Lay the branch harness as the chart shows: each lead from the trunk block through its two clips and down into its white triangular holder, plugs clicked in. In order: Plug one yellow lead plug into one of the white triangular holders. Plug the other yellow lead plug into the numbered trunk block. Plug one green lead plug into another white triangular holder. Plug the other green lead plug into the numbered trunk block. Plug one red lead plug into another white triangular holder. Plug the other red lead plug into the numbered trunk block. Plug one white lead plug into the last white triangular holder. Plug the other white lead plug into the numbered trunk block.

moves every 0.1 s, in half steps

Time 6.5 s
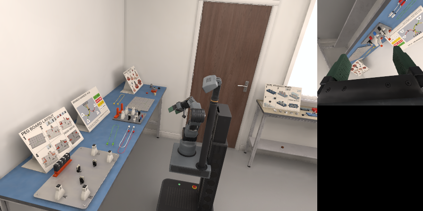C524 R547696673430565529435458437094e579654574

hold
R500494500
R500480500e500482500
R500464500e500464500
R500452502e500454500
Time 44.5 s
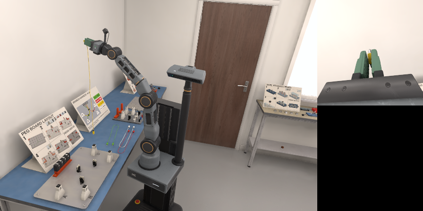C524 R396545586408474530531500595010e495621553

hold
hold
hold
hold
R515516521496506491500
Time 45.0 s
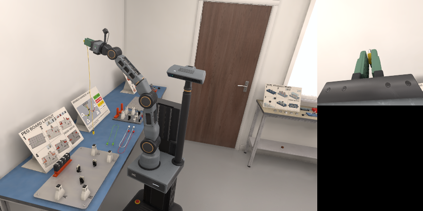C524 R396545586408475531532500595010e495621553

R529532544493512481500
R541540558490516478500
R538546561490518476500
R524546556490518478500
R510542551494514483500
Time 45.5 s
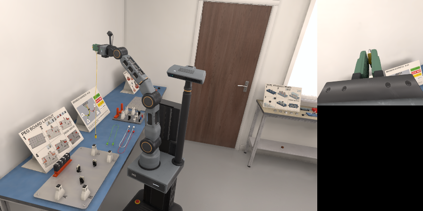C524 R404557601411496545545501589010e500621552

R494536541495510489500
R483530531499506494500
R474524521500504498500
R471522517
R469522518
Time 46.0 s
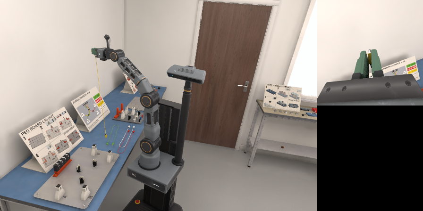C524 R399564608413500549549500587010e498621553

R469522518
R469520516
R469520516
R469520516
R469520518
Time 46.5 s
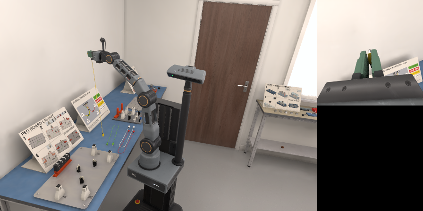C524 R391569612413500549549500587010e493621556

R467520516
R467520516
R469520516
R469520518
R471522515500500498500
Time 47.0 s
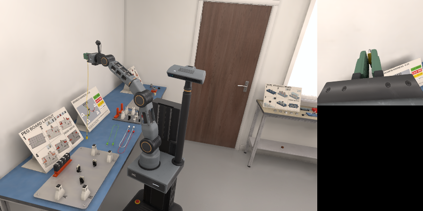C524 R382575617413500549549500587010e487623559

R469524510499500496500
R477530489497498488500
R486538468495496479500
R501544438490492469500
R512548415488488460500
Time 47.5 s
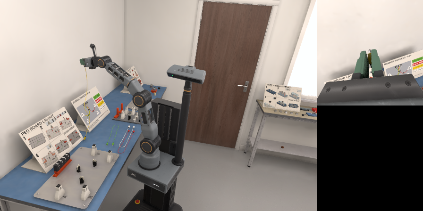C524 R378585609412518545545496589010e486623558

R517552403487486456500
R517552401487484454500
R515554402485482456500
R515554402485480456500
R517556401483480457500
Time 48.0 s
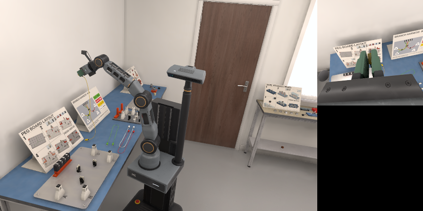C524 R383599583422556527528493596010e487622554

R517554401482478459500
R514552408483478463500
R513546421486480466500
R509528452491486480500
R502510481
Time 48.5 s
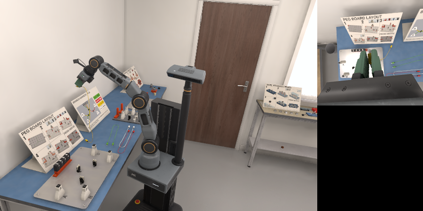C524 R386609564437577508512499599010e483623552

R500502498
hold
R500500500
hold
hold
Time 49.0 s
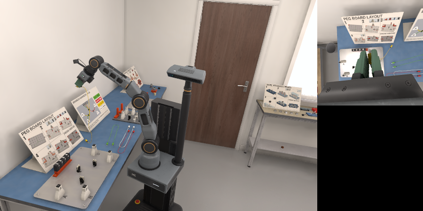C524 R386609564437577508512500599010e483623553

hold
hold
hold
hold
hold
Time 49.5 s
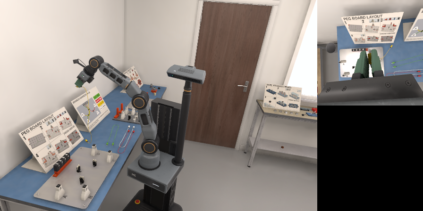C524 R386609564437577508512500599010e483623553

hold
hold
hold
hold
R499504496498502499500
R496522476489508499500
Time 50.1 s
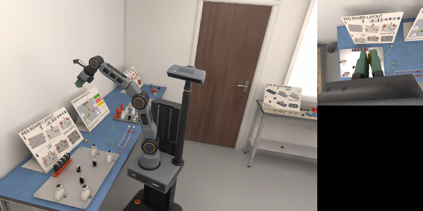C524 R386610564437577508512500599010e483623552

R494546452480514501500
R493568430467522502500
R494582415461528501500
R490590408458530498500
R491592405456528496500
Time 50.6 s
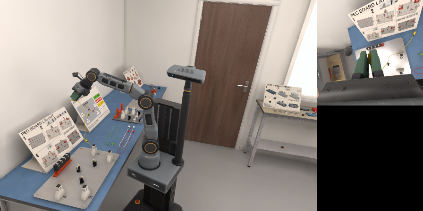C524 R383628546437578498532528590010e492621550

R490592408456528496500
R490594410455530493500
R486596411454528489500
R484598411453528485500
R480600412452528481500
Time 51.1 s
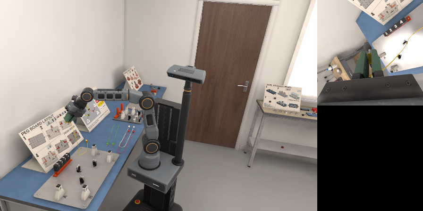C524 R379653522440578482556556561010e491621548

R479600413451526475500
R477602415450524471500
R476604417449524467500
R474604420450524463500
R472606420449524459500
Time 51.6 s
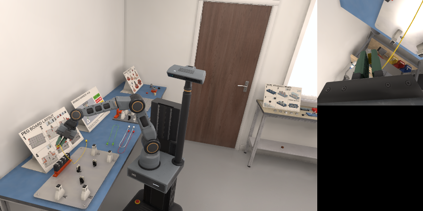C524 R373680499456579458581555518010e476626542

R472606420450524457500
R479604423452522454500
R506598433453520450500
R536588446455520449500
R552562467463516460500
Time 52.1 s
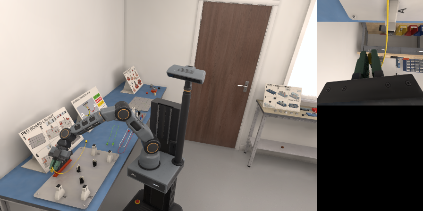C524 R371705482476571434597520486010e458637537

R549540482477510473500
R529518493488504484500
R510506498
hold
hold
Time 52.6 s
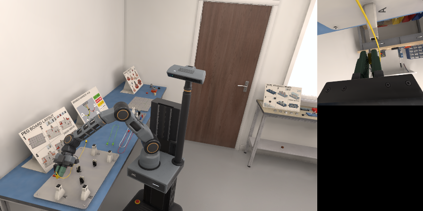C524 R379712478483564425597500478010e457637536

R510508481
R518518465499500502500
R515524470
R507524486
R500522498
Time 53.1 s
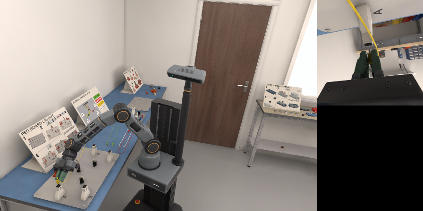C524 R382717473483564425598501478010e457638534

R500522498
R500522498
R500524498
R500522498
R501520496
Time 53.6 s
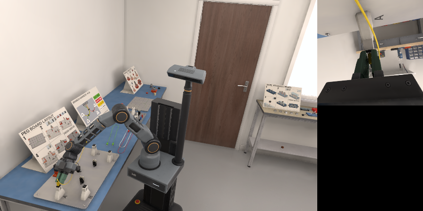C524 R382720473482562424598501478010e455639533

hold
hold
R501506498
R502500500
R502498500
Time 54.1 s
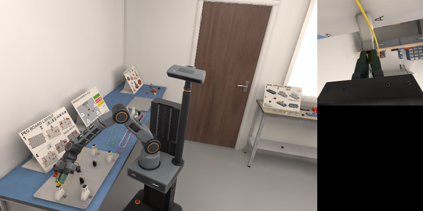C524 R382720473482563425597501478010e456639533

hold
hold
R502498500500498500514
hold
R500498502500500500500
hold
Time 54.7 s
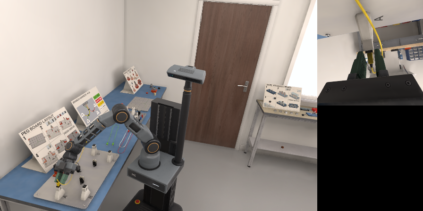C524 R382720473482564425597501478024e456639533

hold
hold
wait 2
R503474512
R505448528
R507432546507502504500
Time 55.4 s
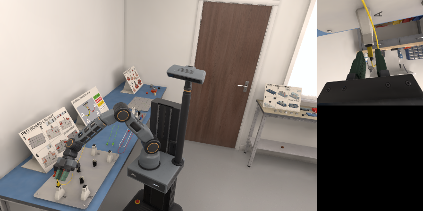C524 R382714476482564425597501478024e458636535

R506436556519504510500
R501446572536508520500
R495460590551512531500
R492466603558512535500
R492470609560512535500
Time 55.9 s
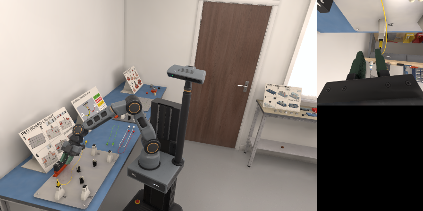C524 R382701496463579452593528475024e475626542

R489474616555510530500
R488480618547508525500
R489488624542504519500
R490494626536502512500
R490498626531500507500
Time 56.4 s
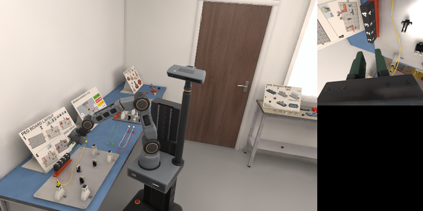C524 R381697525445582486583553486024e485623547

R490500626528500504500
R490504626523498501500
R490508626520498497500
R490514626519496493500
R491520624518496487500
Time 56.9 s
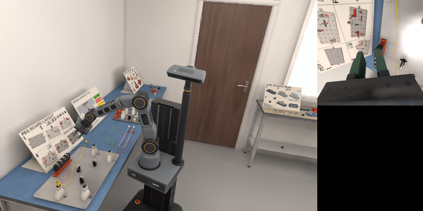C524 R378698561445584504584555500024e483623552

R491530622513496478500
R493538621509494471500
R491550615505492464500
R493562607500492459500
R495580590497492455500
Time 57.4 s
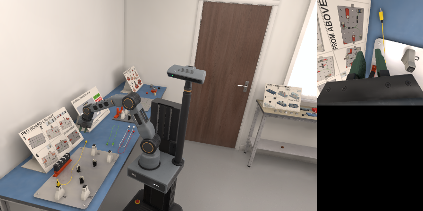C524 R377709592470595507595529509024e466631563

R497590571497492453500
R497584540499492461500
R499568515499494471500
R500538502
R500514500
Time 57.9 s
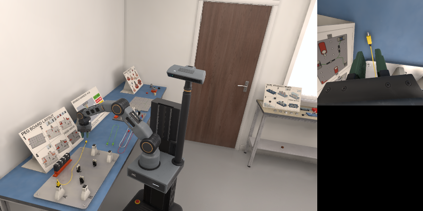C524 R376728602499600503599500514024e449646571

R500500500500500500500
hold
R500500500
hold
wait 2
R500500498
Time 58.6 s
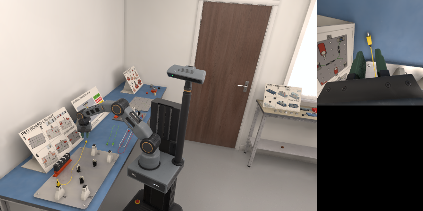C524 R376728602500600503599500514024e449646571

hold
hold
hold
R500526502500502500500
R499550506
R499556506500502500500
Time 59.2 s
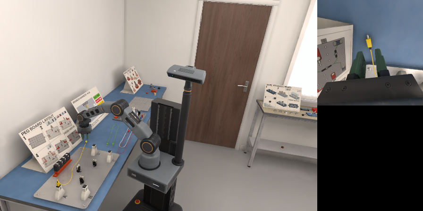C524 R376733602500600503599500513024e448648572

R499546504
R500538502
R500532500
R500518500
hold
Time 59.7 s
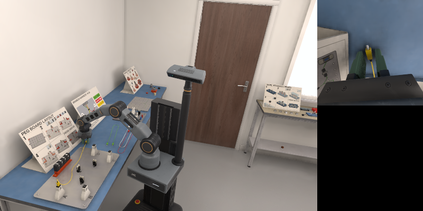C524 R376743603500600503599500513024e445652573

hold
hold
R502500500500500500476
hold
hold
hold
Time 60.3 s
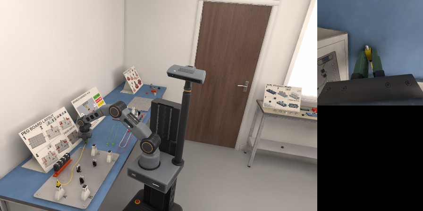C524 R376743603499600503599500513011e445652573

hold
hold
R500482500
R500452498
R496418493500500502500
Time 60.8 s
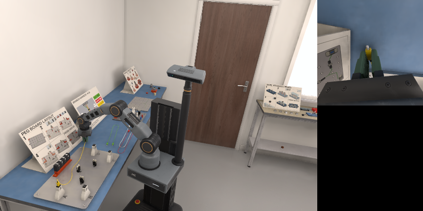C524 R376736603499600503599500513010e446650573

R491394480500502508500
R486388460499504515500
R481396439497504523500
R475406424496504528500
R473410414497504532500
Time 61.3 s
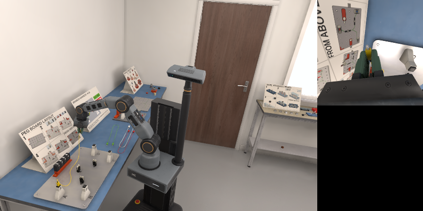C524 R371709588481598503598519509010e457637565

R472412410496504534500
R472414410496504534500
R470416411494506534500
R469418409494506532500
R469420407493504531500
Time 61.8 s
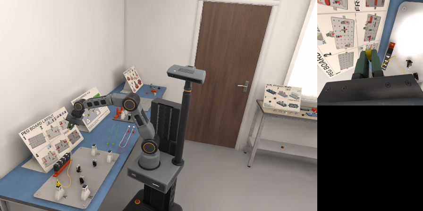C524 R363686564452588501588548503010e469628555

R470424402493504529500
R468432397492504525500
R467438393489502521500
R467448389486500518500
R468456386485500514500
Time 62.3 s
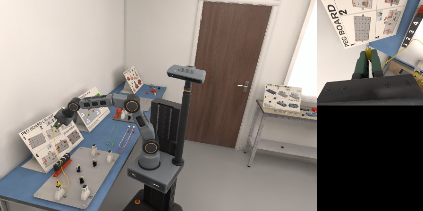C524 R355669536435576494576564496010e471627548

R469466382483500508500
R468474380483500504500
R476488378483500498500
R490504377483500490500
R517528393487502481500
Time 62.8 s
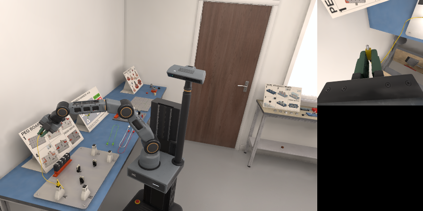C524 R349666504437576483578561486010e462633538

R548558420492504469500
R573578455499504461500
R585586485506504459500
R590588507510506458500
R593588518512506458500
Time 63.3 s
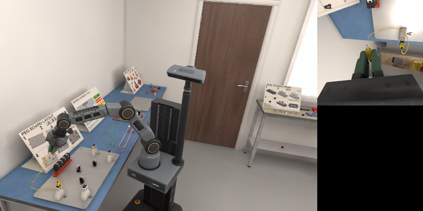C524 R367685496462592487592535482010e464633534

R592588523513506460500
R592590523513506460500
R594588522512504464500
R594586522511504469500
R592580523509504477500
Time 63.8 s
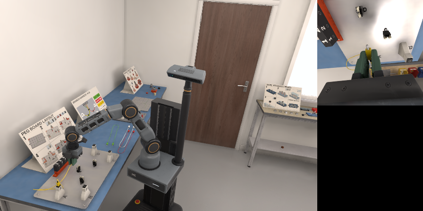C524 R393711501496600499598504479010e467631534

R585576520505502486500
R565566515
R535554508
R511536503
R502516501
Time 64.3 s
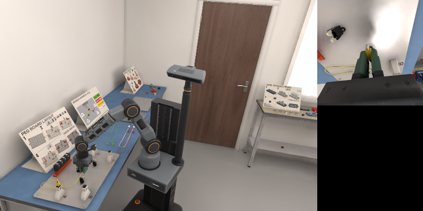C524 R405725504500600500598500479010e470630534

hold
hold
hold
R498512499
R497526497
R498530499
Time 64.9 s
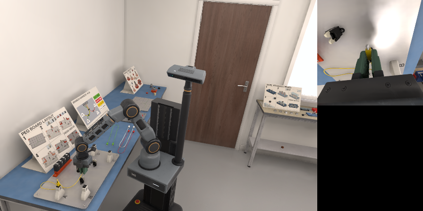C524 R405727504500600500598500479010e468631534

R500528500
R500526500
R500524500
R500514500
hold
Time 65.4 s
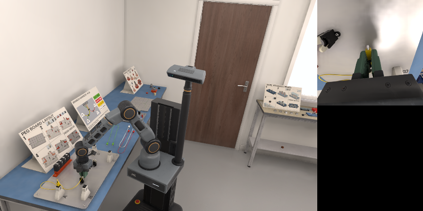C524 R404734503500600500598500479010e466633532

hold
R503492522510498498500
R507484544517496496500
R504480557522488497500
R498480558524476498500
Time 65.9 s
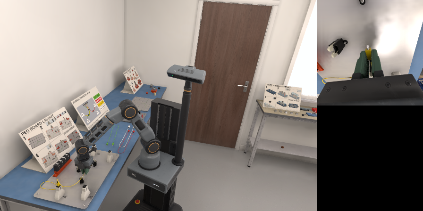C524 R405731511502599510599500483010e467631534

R485480547520456499500
R475480531515440501500
R467484516508432500500
R463488509501430498500
R462492505497428497500
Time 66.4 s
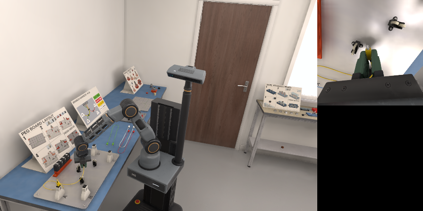C524 R399726519493598520594499535010e467631535

R461494501493430496500
R463496501492430492500
R462496503491430490500
R463498507490432486500
R465500509490434484500
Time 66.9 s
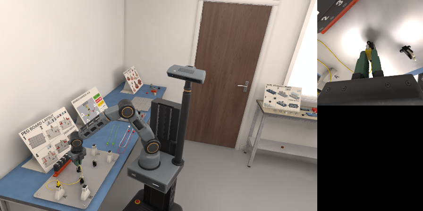C524 R389725520492599508554498584010e463633538

R471500507490444486500
R477500506491458490500
R484500504495474495500
R492502502497484497500
R498500500
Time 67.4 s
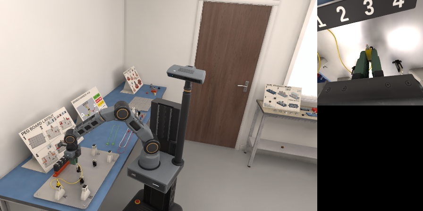C524 R384726521500600500522500598010e457637539

hold
hold
R499510502
R499520504
R501526504
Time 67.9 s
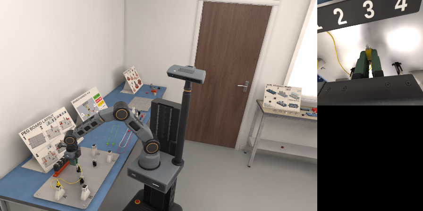C524 R383728522500600500521500598010e456637539

R502524500
R500522498
R500520498
R500514500
hold
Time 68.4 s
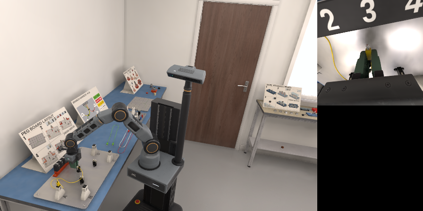C524 R383733522500600500521500598010e454639538

hold
hold
R491488504501498504500
R482478511502498508500
R476480520
R476490527501500504500
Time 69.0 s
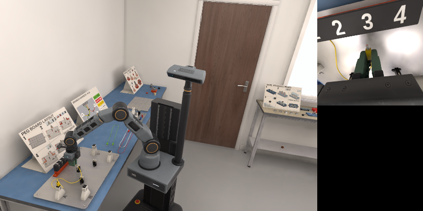C524 R380730524496600501521500598010e454639539

R474500521
R476502512
R479502505
R481502505
R482500502
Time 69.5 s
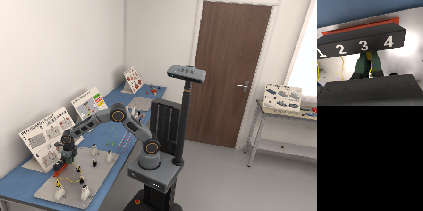C524 R374730528496600501521500598010e451642540

R480500503
R476498504
R474498504
R476498504
hold
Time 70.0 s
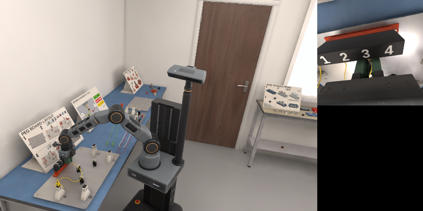C524 R372730528498600501521499598010e448644541

hold
R492498500
R500498498
R501498498
hold
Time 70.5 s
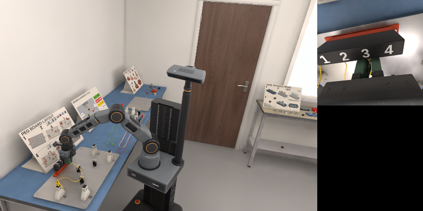C524 R372730528496600501521500598010e449643541

hold
R501498498500500500514
hold
hold
hold
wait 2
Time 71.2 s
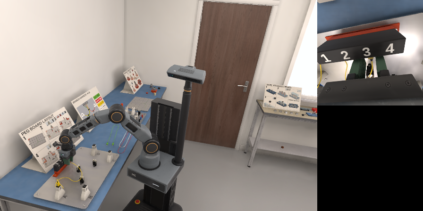C524 R372730528496600501521500598024e449643540

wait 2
R499500502
R499494502
R494470501
R492442502
R494424510501496504500
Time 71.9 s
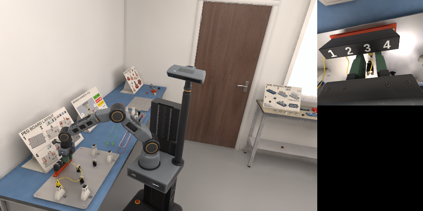C524 R371724528496600501521500598024e450642541

R503418522502490510500
R528426547505476519500
R555440571510462531500
R569448586513456538500
R573452589517454537500
